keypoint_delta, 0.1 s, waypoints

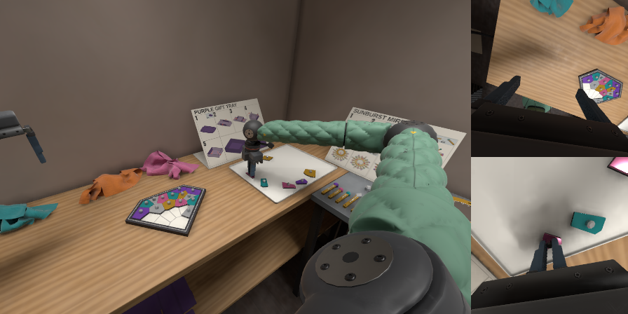R 75 527 789, 0 100 -1, 42 -1 -91, 11. L -534 257 403, 0 100 0, 67 0 74, 110. Base. Camera 551, 0 49 87, 100 0 0

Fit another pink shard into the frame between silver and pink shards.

R492477491502500491496500513 L500500499500499501500500501 B500500500
